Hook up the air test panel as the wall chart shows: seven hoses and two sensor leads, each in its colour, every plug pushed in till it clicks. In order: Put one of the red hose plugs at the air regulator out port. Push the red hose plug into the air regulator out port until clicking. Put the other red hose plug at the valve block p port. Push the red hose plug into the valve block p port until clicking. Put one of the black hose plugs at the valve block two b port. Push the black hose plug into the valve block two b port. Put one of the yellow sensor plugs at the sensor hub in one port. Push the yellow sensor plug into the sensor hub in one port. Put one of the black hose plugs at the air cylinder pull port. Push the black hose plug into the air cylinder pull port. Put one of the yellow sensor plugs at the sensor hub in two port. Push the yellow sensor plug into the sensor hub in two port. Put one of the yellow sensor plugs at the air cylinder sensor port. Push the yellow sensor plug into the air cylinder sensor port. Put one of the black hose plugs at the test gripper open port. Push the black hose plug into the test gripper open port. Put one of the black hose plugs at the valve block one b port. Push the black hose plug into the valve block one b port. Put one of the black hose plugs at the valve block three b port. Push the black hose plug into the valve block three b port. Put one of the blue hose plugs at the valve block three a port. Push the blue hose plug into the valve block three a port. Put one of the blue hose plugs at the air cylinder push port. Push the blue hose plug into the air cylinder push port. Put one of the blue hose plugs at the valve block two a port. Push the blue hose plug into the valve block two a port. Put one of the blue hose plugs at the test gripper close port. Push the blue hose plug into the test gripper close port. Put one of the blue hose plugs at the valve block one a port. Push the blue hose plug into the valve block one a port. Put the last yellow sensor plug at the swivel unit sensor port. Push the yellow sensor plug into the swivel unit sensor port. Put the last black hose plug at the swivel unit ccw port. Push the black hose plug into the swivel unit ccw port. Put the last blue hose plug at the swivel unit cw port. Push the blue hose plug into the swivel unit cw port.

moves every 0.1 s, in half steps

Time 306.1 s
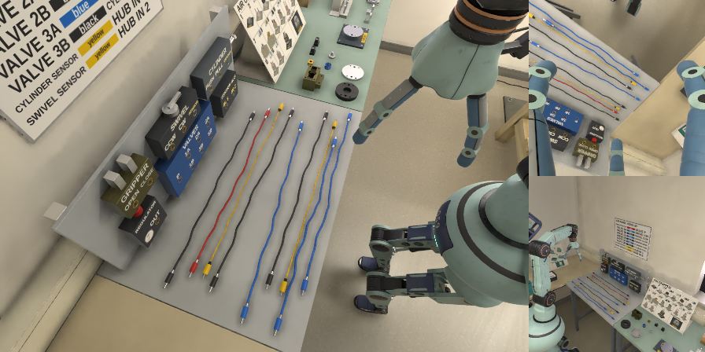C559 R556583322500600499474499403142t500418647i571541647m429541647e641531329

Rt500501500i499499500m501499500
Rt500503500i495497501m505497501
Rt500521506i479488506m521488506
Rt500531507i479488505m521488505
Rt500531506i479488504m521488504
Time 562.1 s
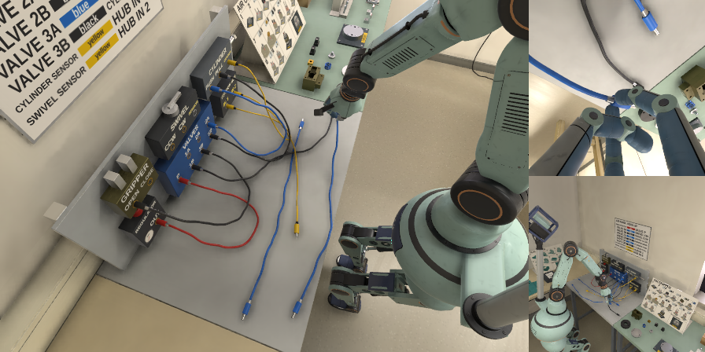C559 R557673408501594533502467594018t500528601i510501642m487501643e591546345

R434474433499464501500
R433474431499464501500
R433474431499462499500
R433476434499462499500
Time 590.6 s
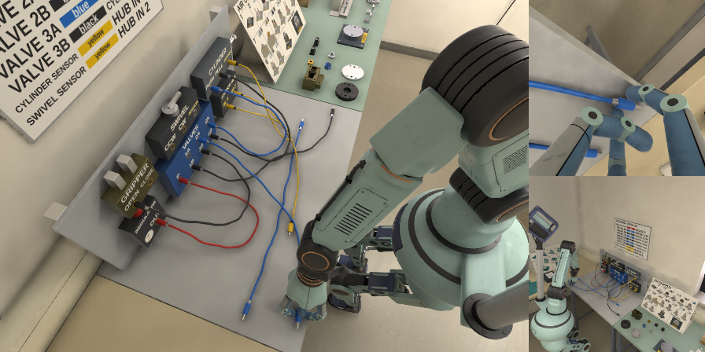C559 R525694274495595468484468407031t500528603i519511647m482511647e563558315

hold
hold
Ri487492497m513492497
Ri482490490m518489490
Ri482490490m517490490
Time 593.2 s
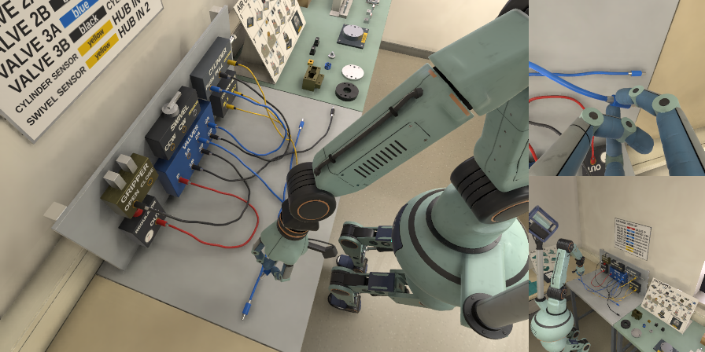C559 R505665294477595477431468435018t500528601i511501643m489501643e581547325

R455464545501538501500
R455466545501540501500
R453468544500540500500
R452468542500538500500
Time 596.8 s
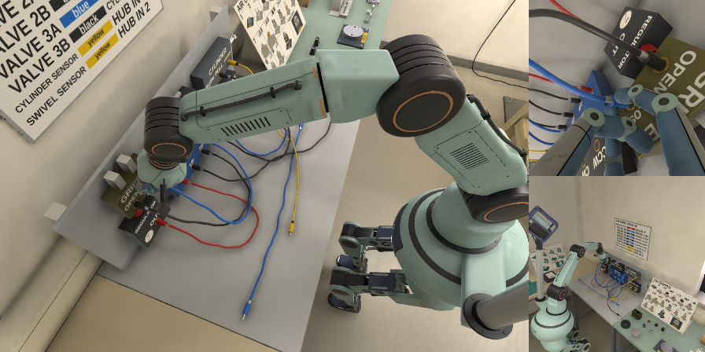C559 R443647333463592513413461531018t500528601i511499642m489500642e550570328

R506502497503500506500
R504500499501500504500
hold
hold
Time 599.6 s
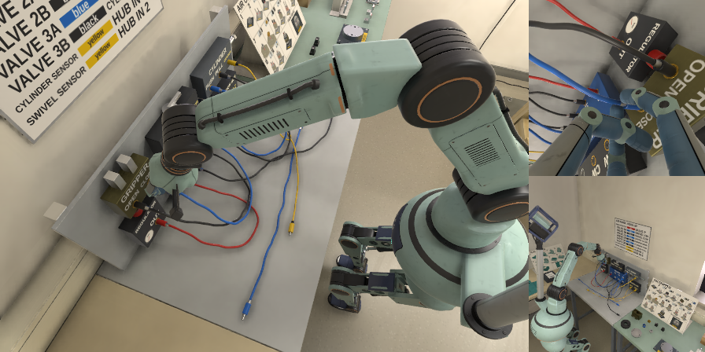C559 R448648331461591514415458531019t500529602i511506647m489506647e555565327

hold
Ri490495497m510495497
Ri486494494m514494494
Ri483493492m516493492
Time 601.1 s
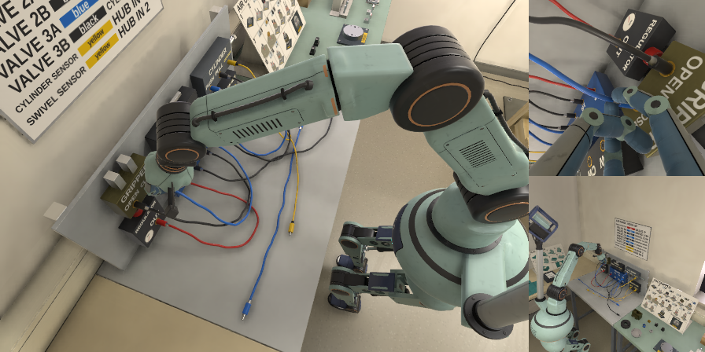C559 R445647332461591514414459531015t500527601i509496645m491496645e553567327

R478500509t500500499i492514498m508513498
R478500509i494514499m507514499
R480502508t500501500i493514500m507514500
R481500506i492514501m508514501
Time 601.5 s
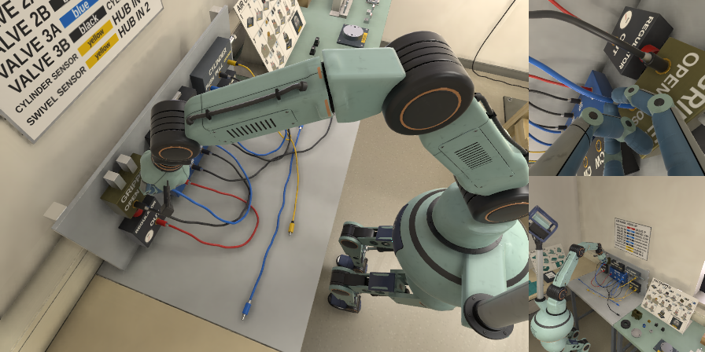C559 R444647333462591514414459531016t500528600i510496643m491497643e551569328

Rt500500502i492513503m508514503
hold
R491502505
R501504501
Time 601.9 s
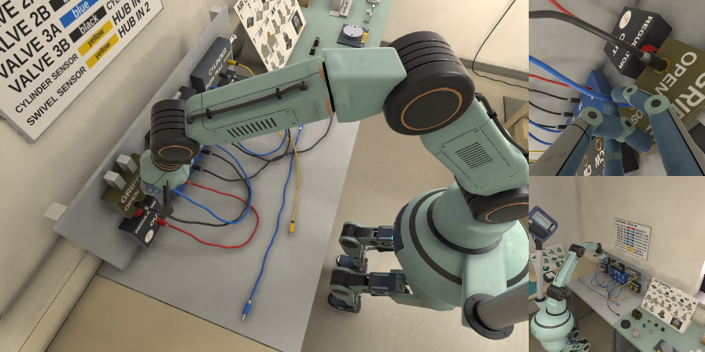C559 R444647333462591514414459531016t500528602i510496646m491497646e551568328

R510504496
R516504493
R510502496t500500498i494502497m505501497
R503502500i490498494m506497495
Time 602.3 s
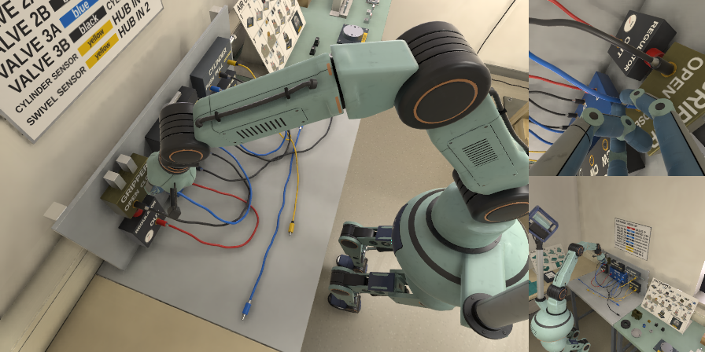C559 R447647332461591514415458531019t500528601i510507649m491508649e554565327

Ri490496494m506494495
Rt500500501m506496496
Ri503504498m495503498
Rt500501502i508507499m492506499
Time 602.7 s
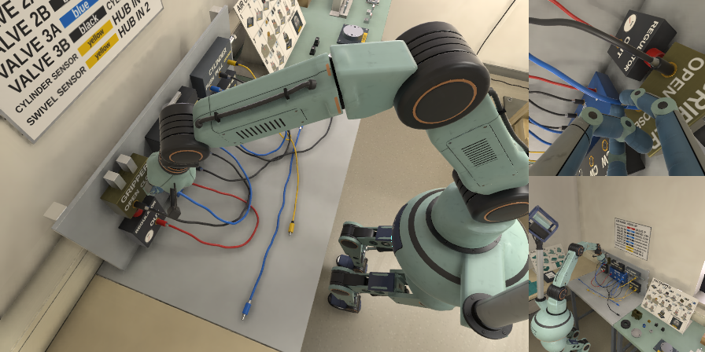C559 R447648332461591514414458531020t500528601i511507646m489507646e554565327

Rm492506499
Ri509505501m493504501
Ri504500501m497501501
Rt500499499i501498501m500499501
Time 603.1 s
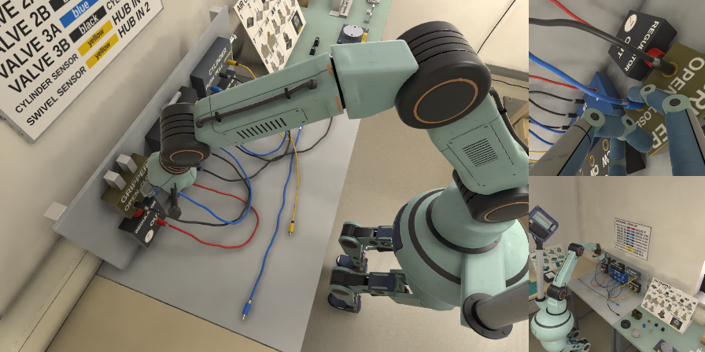C559 R447647332461591514414458531033t500528602i519512647m481512647e554565327

Rt500499498i499498500
hold
Rm500499500
Rt500500501
hold
Rt500501502
hold
R504496499
R519486494
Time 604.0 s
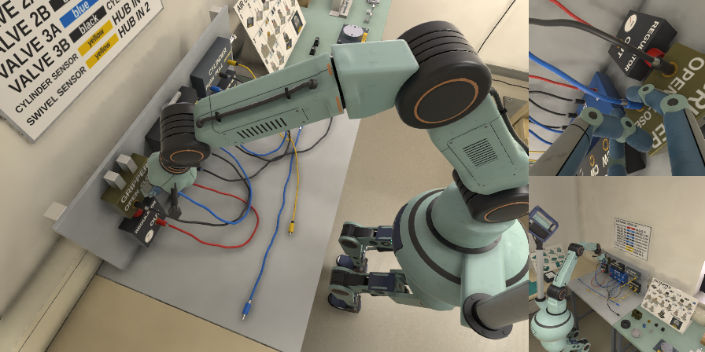C559 R447647332461591514414458531031t500529602i518511647m482510647e555565327

R533474486500498500500
R546470479500486497500
R552474474500474497500
R554486467500466497500
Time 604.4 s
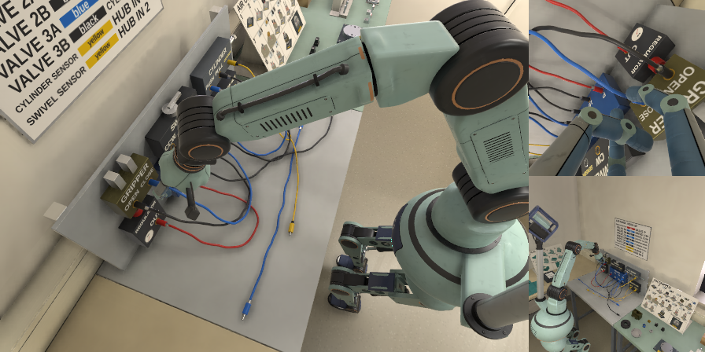C559 R456642328460591510412459522031t500529602i518511647m482510647e564557327

R552500459499464496500
R547514456499462496500
R540526455499462496500
R534534455500460497500
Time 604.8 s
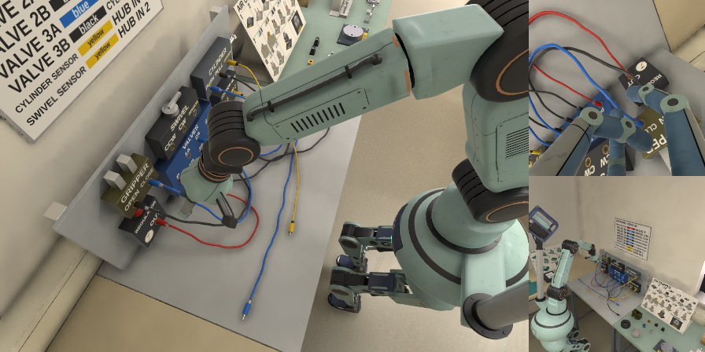C559 R467644318461592499408461497031t500529602i518511647m482510647e571553327

R530538456500462497500
R527542456499462496500
R524546456499460496500
R521546455500460497500
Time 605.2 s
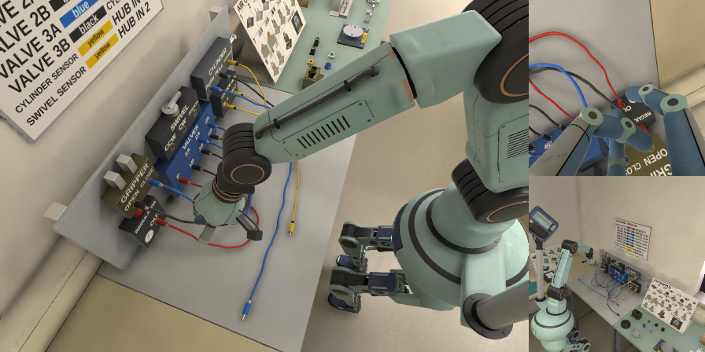C559 R473653308465593488412463470031t500529603i518511647m482510647e570553326

R523546457500462497500
R526546457500462497500
R526544457500462497500
R527542456501460499500
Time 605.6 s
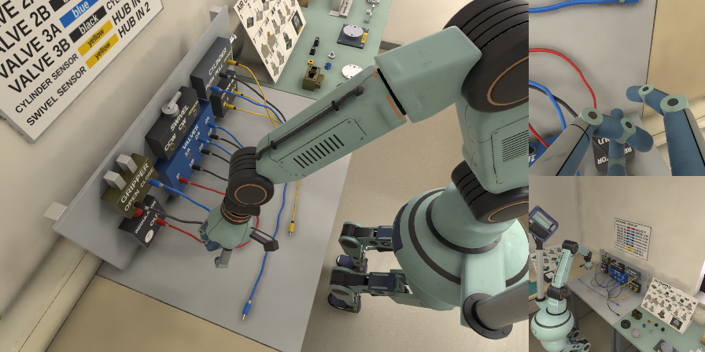C559 R478663299471593479424464446031t500529602i518511647m482510647e567555325

R527544456501462499500
R528544457500462497500
R528542457500462497500
R531540457501462499500
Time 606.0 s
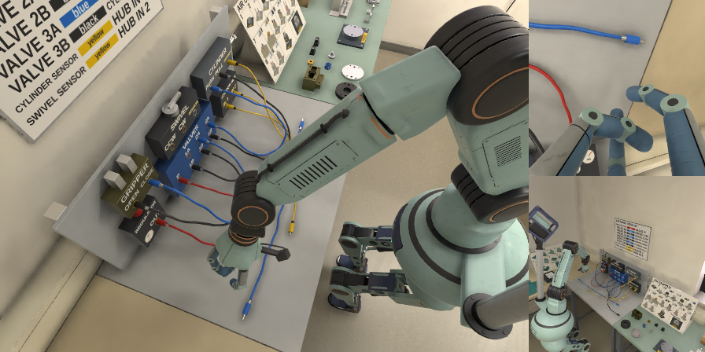C559 R485672289479594473442466426031t500529603i518511647m482510647e563558322

R531540457501462499500
R528536460501464499500
R525530466501470499500
R524526473501480499500
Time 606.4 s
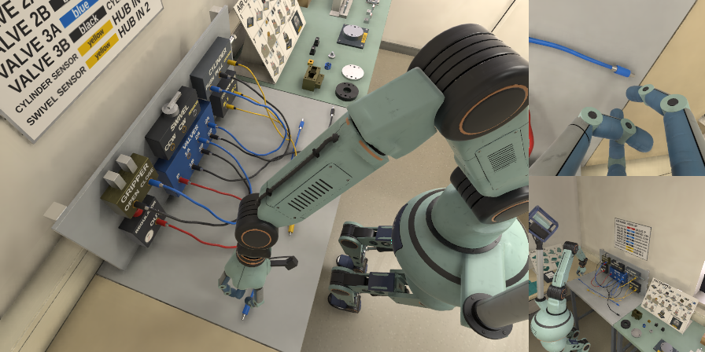C559 R492680280487595470463467413031t500529602i518511647m482510647e560561319

R518518478
R510510488500498500500
R504504496
hold
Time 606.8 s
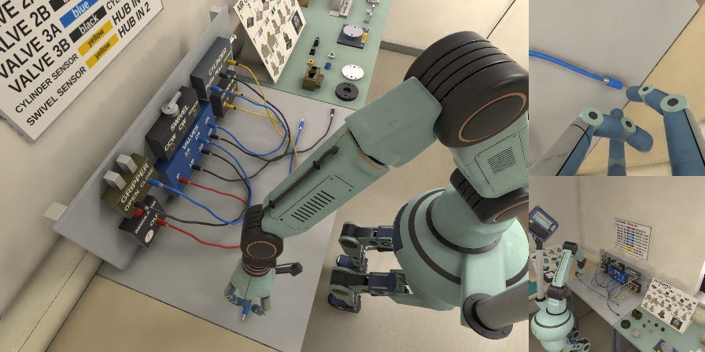C559 R494683278489595470467468411031t500529602i518511647m482510647e559562317

hold
R500516503500502500500
R501532504500504500500
R500540503
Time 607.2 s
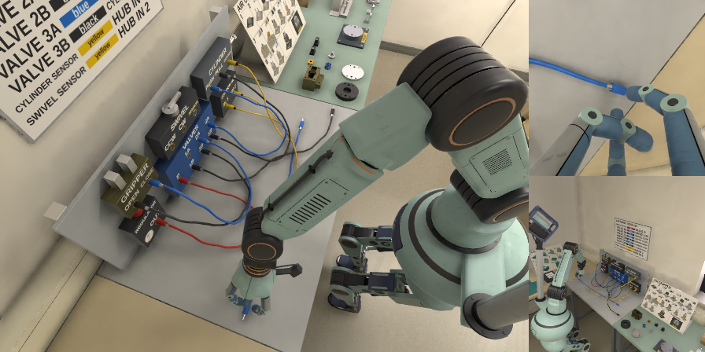C559 R494687278488595470465468412031t500529603i518511647m482510647e557563317

R500538500
R501532501
R501522501
R500516500
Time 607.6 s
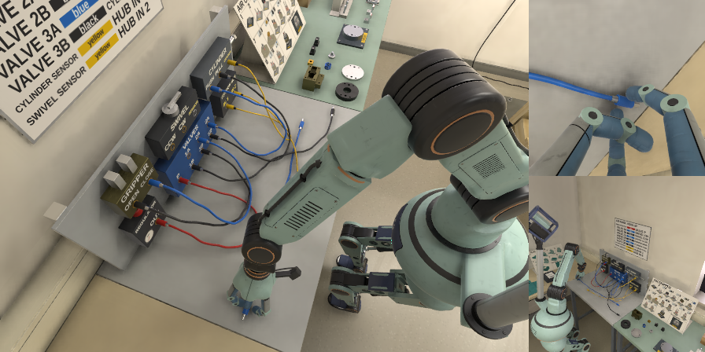C559 R494693278488595470465468412031t500529602i518511647m482510647e554566316

R500508500
R500504500
hold
hold
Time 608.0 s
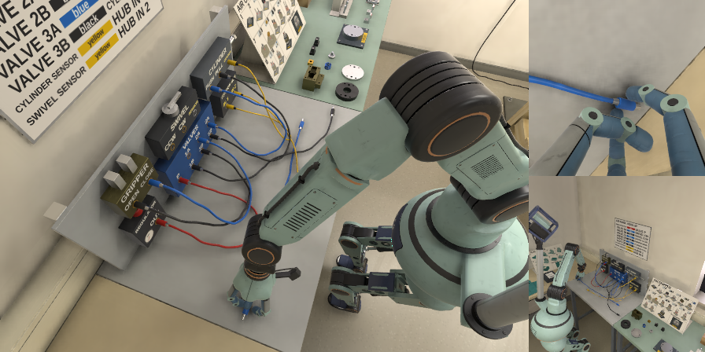C559 R494694278488595470465468412031t500529603i518511647m482510647e553567316

hold
Ri492495500m508496500
Ri482490490m518490490
Ri482490490m518490490
Ri483490489m517490489
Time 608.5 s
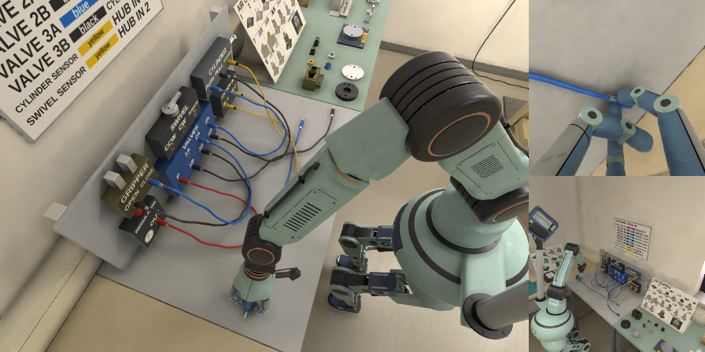C559 R494694278488595470465468412019t500529602i511503643m489502644e553567316

Ri481494488m519494488
Ri481496488m519496488
Ri481498489m519498489
Rt500499499
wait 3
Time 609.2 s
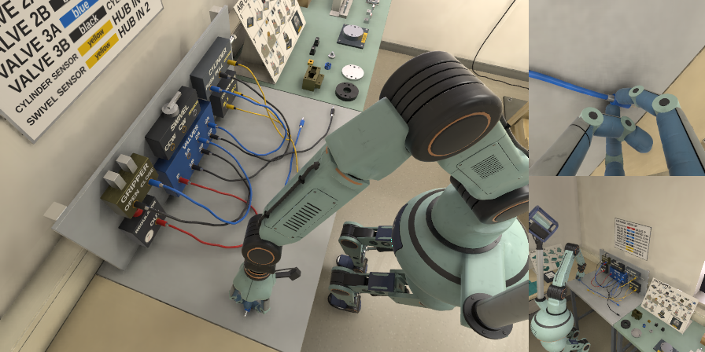C559 R494694278488595470465468412017t500528602i511501643m489501643e553567316

R510480496
R521458494500502500500
R533436491500512500500
R537424493500522500500
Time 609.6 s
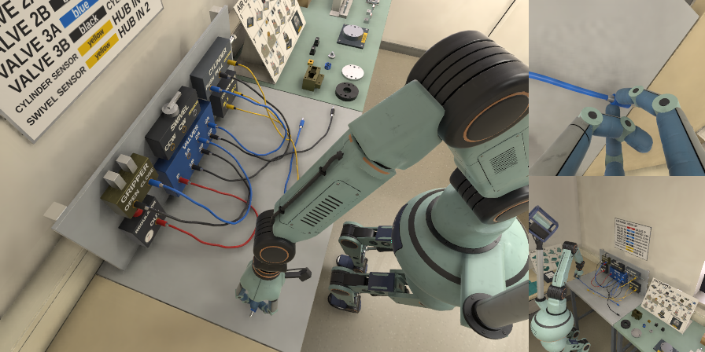C559 R499686277487595471462468414017t500528602i511501643m489501643e560561316

R537416504500530500500
R533416518499536499500
R522422545499538499500
R509438565500538500500
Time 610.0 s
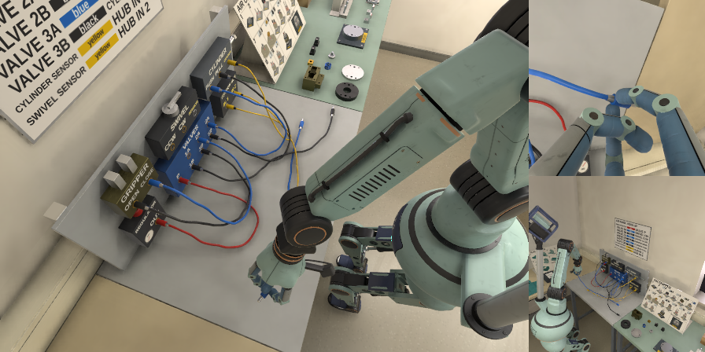C559 R505667284478594475439467428017t500528602i511501643m489501643e577549321

R496458581501538499500
R487474589501538499500
R480486593501538499500
R476496591501538499500
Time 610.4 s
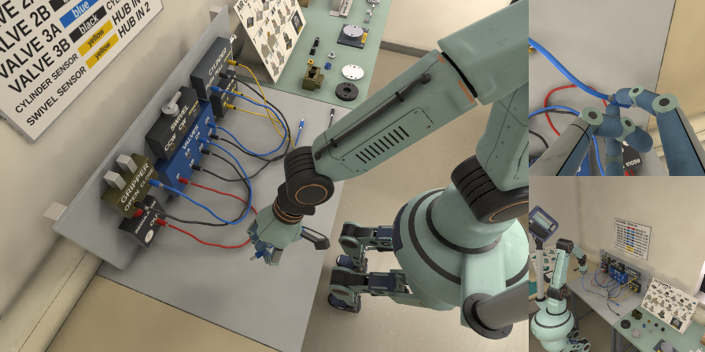C559 R502662303473595482421468449017t500528601i511501643m489500643e584546327

R471500592500538500500
R470500591500538500500
R468500592503538500500
R467500591503538500500
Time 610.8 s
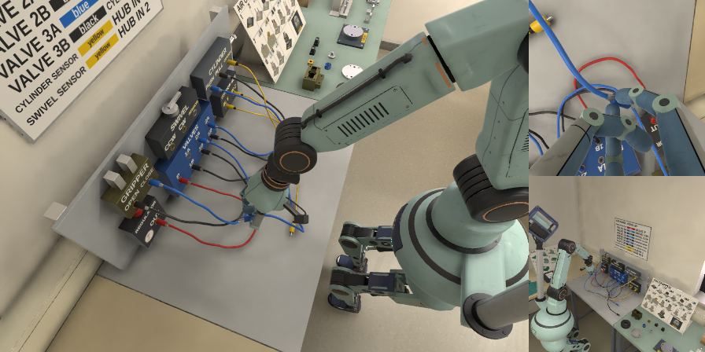C559 R495661323469595490409468473017t500528602i511501643m489500643e582547330

R463500589501538501500
R459500585501538501500
R453502585501538499500
R449502580501538499500
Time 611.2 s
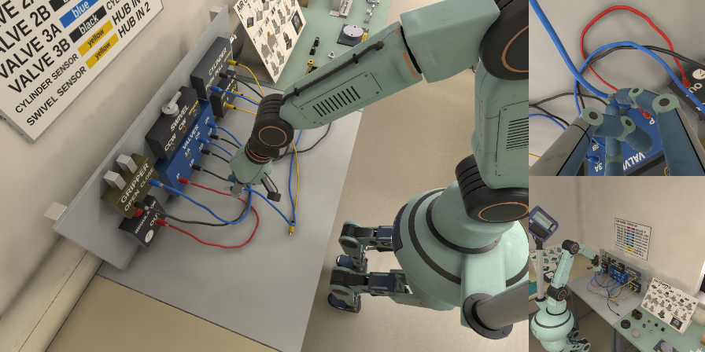C559 R485662341468595499405468500017t500528602i511501643m489500643e576550334

R443502577501538501500
R439502573501538501500
R435508568501538501500
R432514568503536500500
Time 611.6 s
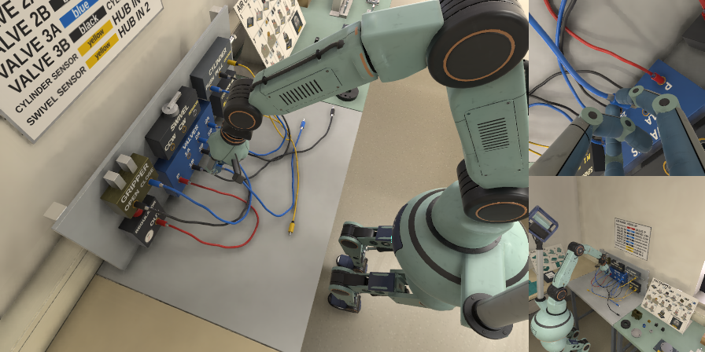C559 R474662355469595507408468523017t500528602i511501643m489500643e566557338

R436524560503522500500
R444532549501508501500
R461536531
R477532513
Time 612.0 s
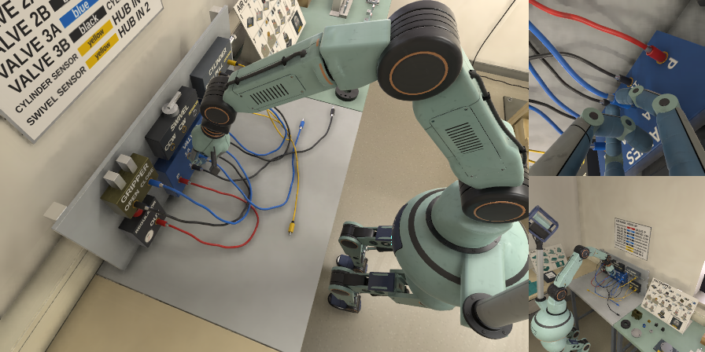C559 R461669366470595511411469532017t500528602i511501643m489500643e555567342

R490520504
hold
hold
hold
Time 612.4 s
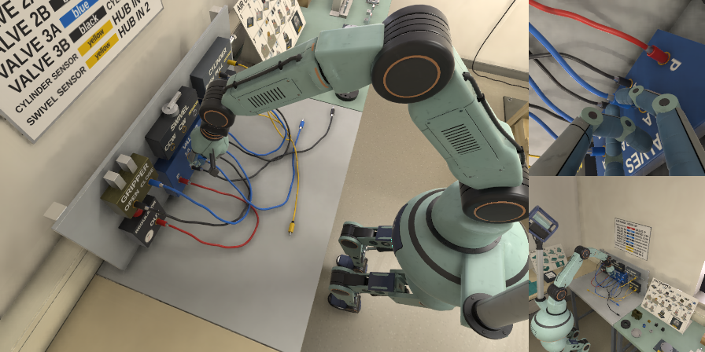C559 R461671366470595511411468532017t500528601i511501643m489500643e553569342

R497500500500496500500
R494500500500492500500
R496500501500492500500
R499498501500492500500
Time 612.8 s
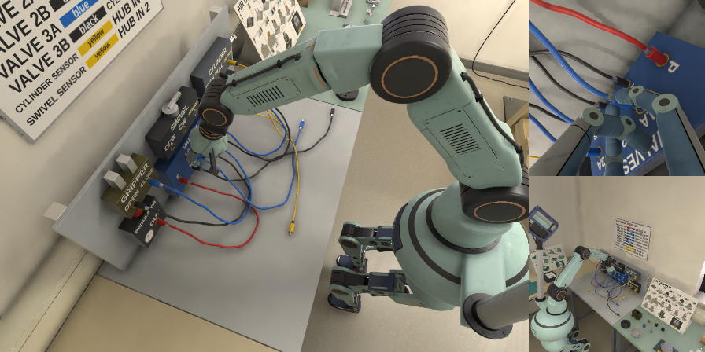C559 R460671367469595509409468528017t500528602i511501643m489500643e553569343

hold
R499500499
hold
hold
R499500501
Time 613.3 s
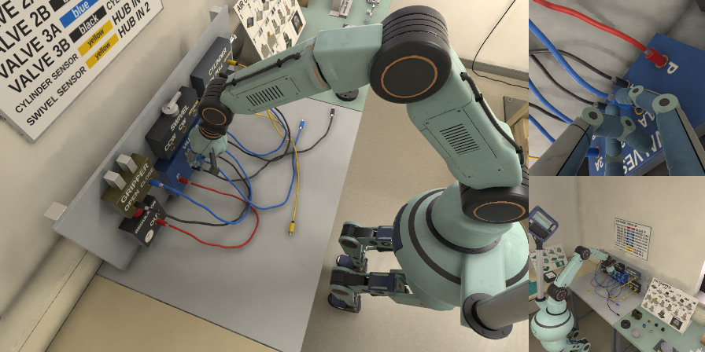C559 R460671366469595509409468526017t500528601i511501643m489500643e553569343

R497500503
R493500504
R490500504
R490500504
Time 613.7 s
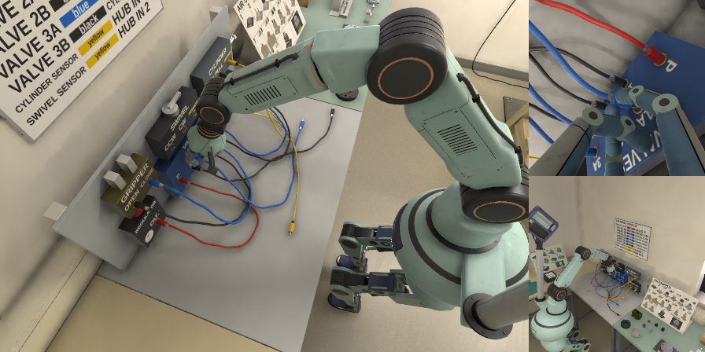C559 R458671367469595509409468526017t500528602i511501643m489500643e552570343

R490500504
R490500504
R490500504501500504500
R490500504501500507500
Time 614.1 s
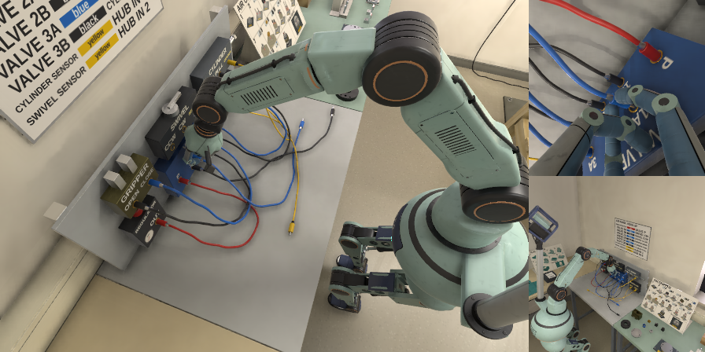C559 R456671368468594509409467526017t500528602i511499643m489499643e551572344

R490500504503500509500
R491500503504500510500
R499500499504500510500
R503500497503500509500
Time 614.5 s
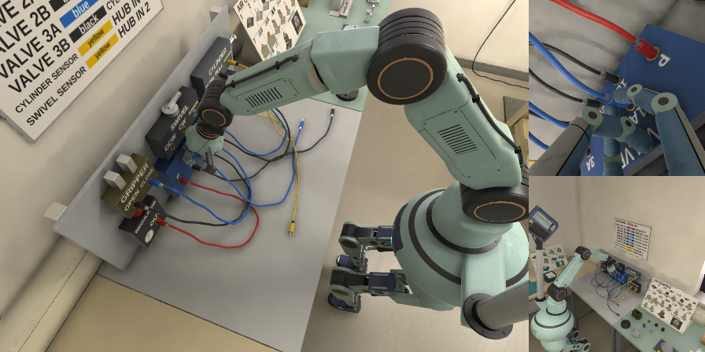C559 R456671368463592511412461526018t500528601i511498642m489498642e552570343

R504500499
R504500499500500503500
hold
R500500500
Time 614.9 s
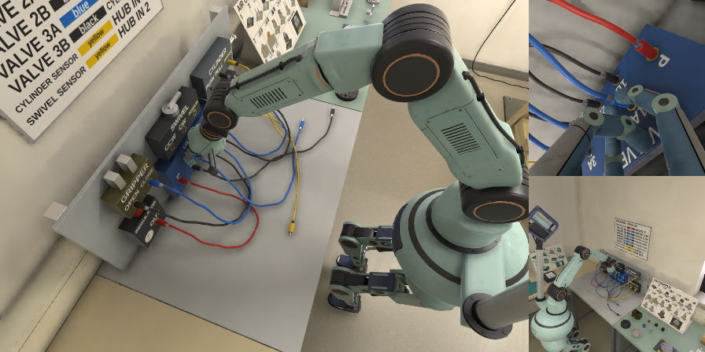C559 R456671368460591511413459525017t500528602i511500643m489499643e553569343

Rt500500499i490500495m510500495
Ri508505499m492505499
hold
Rt500500501i509505499m491505499
Ri507506502m493506502
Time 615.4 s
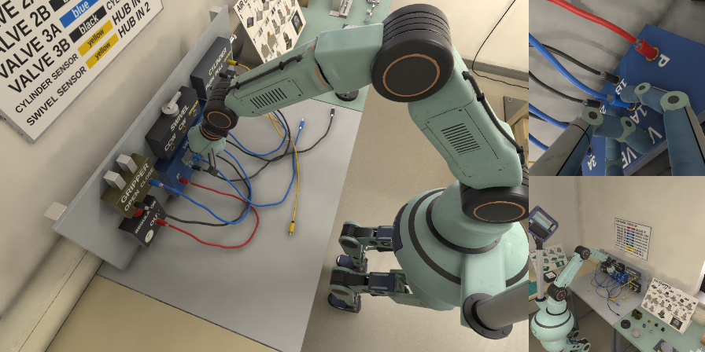C559 R456671368460591511413459525027t500528601i518504641m482504641e553569343

Rt500501502i501504504m499505504
Ri497503504m502504504
Ri496501503
Rm503501502
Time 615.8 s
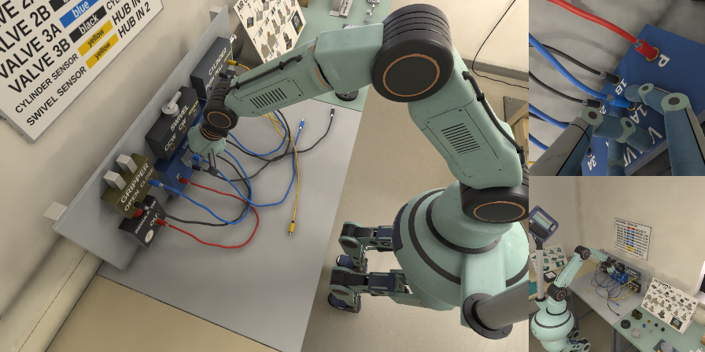C559 R456671368460591511413459525030t500529603i518509646m481509646e553569343

Ri499501501m502500501
hold
Rm501500500
hold
hold
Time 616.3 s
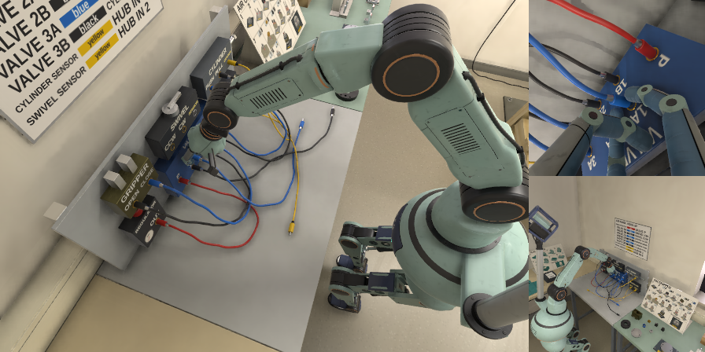C559 R456671368460591511413459525029t500529603i517510647m483509647e553569343

R509502497500506500500
R520506492500512500500
R523506489500510500500
R519502494
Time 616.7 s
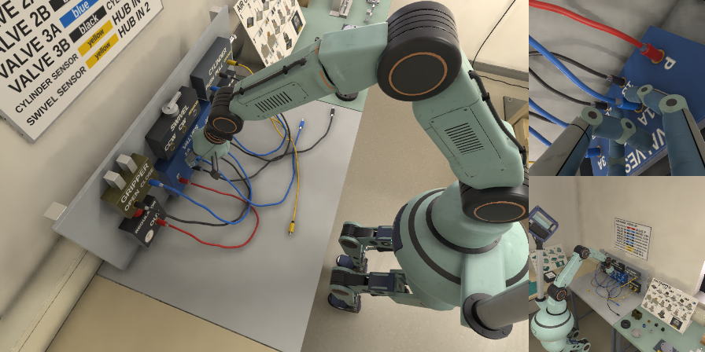C559 R459672367461591514414458531029t500529603i517510647m483510647e555567342

R510502499
R503502500
hold
hold
Ri497498500m503498500
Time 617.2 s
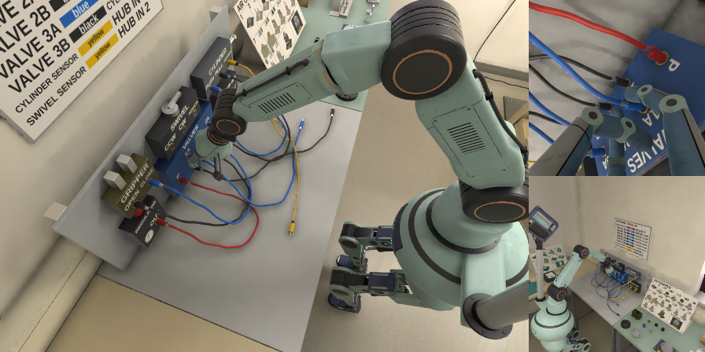C559 R461672366461591514414459531029t500529603i517510647m483510647e555566342

Ri490494499m510494499
Ri490494499m510494499
Ri491495499m508495499
Ri492496498m507496498
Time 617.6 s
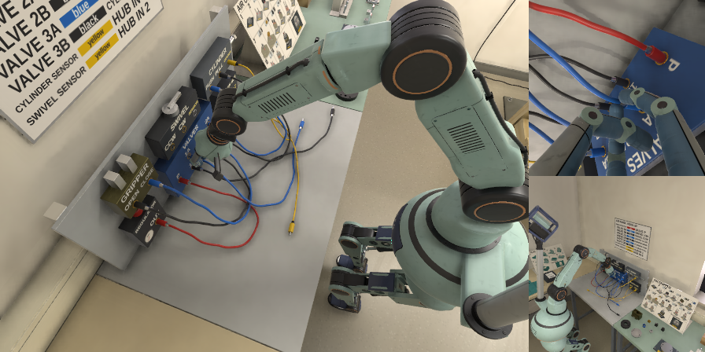C559 R461672366461591514414459531018t500529603i510505647m490505647e555566342

Ri488494496m511495496
Ri485493493m514494493
Ri482493490m518494490
Rt500499499i481494489m519495489
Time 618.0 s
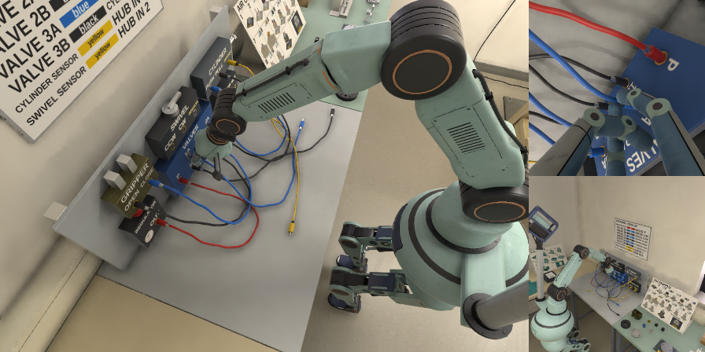C559 R460672366461591514414458531016t500529603i509503648m491503648e555566342

Rt500499498i481495489m521496488
hold
hold
R499500501
R491498503
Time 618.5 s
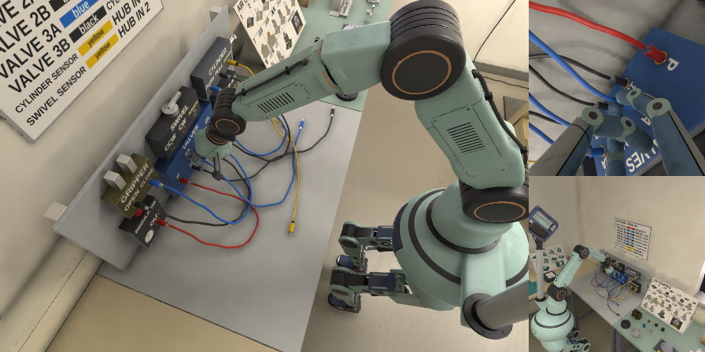C559 R460672366461591514414459531015t500528601i508503648m491503647e555566342

R486498505
R481500506
R478500509
R476498509t500501502i494510499m506509499
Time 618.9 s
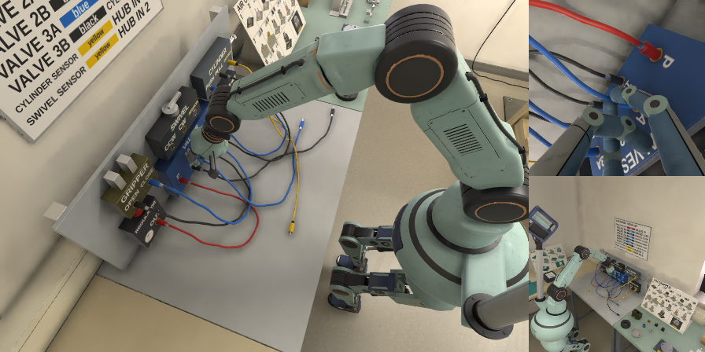C559 R458671367462591513414459531016t500528601i509494645m491494645e554568342

R476498509t500500499i493514499m507514499
R477500508i495515500m505515500
R480502508t500500499i496516501m505515501
R481502506i495515502m506515502
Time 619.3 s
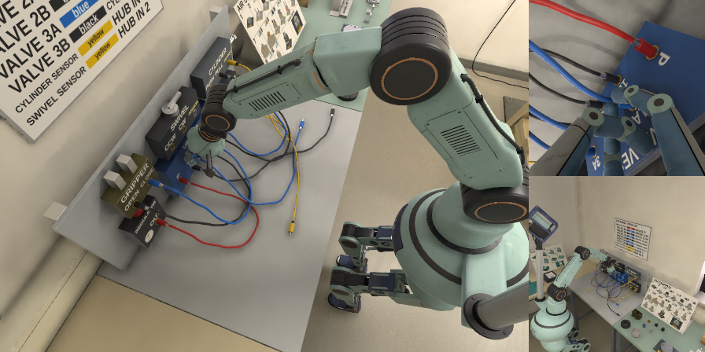C559 R456671368462592513414460531016t500528600i510496643m491497644e552570343

Ri495515504m506515503
R484500507
R490502504
R500502500
